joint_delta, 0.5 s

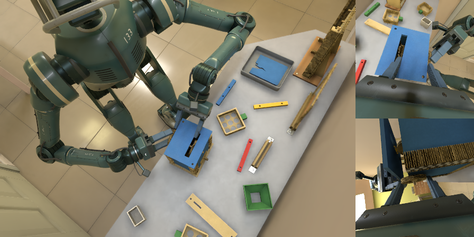R joints 9 38 -31 119 -79 41 23, 376 -19 130, 20 97 -13, 7 -14 -99, 61. L joints 56 46 -58 127 -109 65 6, 408 41 174, 27 -64 -72, -92 -40 1, 67. Torso joints 334. Base. Camera 678 -85 1045, -34 14 -93, 62 78 -11

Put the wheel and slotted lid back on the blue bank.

R501499500499501501500494 L491497491491493498494499 B500500500
